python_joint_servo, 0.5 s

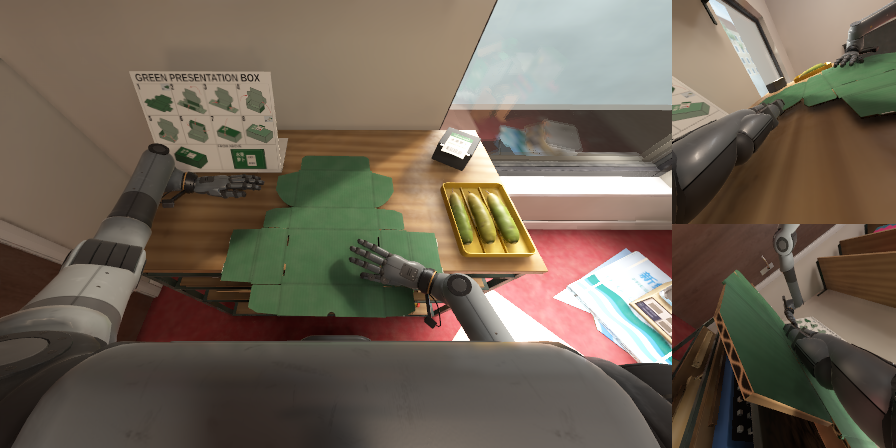R joints -34 28 -12 127 83 -43 -89, 357 -120 757, 45 37 -81, 27 81 52, 28, tips 58 103 74, 33 143 97, 6 153 101, -22 144 96. L joints 33 40 -9 48 101 -89 -80, 571 323 789, -10 -43 -90, -35 86 -37, 28, tips 58 -103 74, 33 -143 96, 6 -153 102, -22 -144 97. Torso joints 650. Base. Head 0 58. Camera 118 0 1390, 53 0 -85, 0 -100 0
right.servo_j([-0.587, 0.493, -0.217, 2.210, 1.447, -0.742, -1.548])
right.gripper.move(0.028)
right.move_thumb(0.058, 0.103, 0.074)
right.move_index(0.033, 0.143, 0.097)
right.move_middle(0.006, 0.153, 0.101)
right.move_ring(-0.022, 0.144, 0.096)
left.servo_j([0.581, 0.698, -0.153, 0.840, 1.768, -1.560, -1.399])
left.gripper.move(0.028)
left.move_thumb(0.058, -0.103, 0.074)
left.move_index(0.033, -0.143, 0.096)
left.move_middle(0.006, -0.153, 0.102)
left.move_ring(-0.022, -0.144, 0.097)
torso.move(0.650)
base.move(0.000, 0.000, 0.000)
head.move(0.000, 1.014)

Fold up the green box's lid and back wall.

right.servo_j([-0.616, 0.395, -0.152, 2.127, 1.717, -0.762, -2.080])
right.gripper.move(0.027)
right.move_thumb(0.056, 0.105, 0.074)
right.move_index(0.033, 0.142, 0.097)
right.move_middle(0.006, 0.152, 0.102)
right.move_ring(-0.022, 0.145, 0.096)
left.servo_j([0.583, 0.698, -0.154, 0.838, 1.766, -1.559, -1.398])
left.move_middle(0.006, -0.153, 0.101)
head.move(0.002, 1.013)
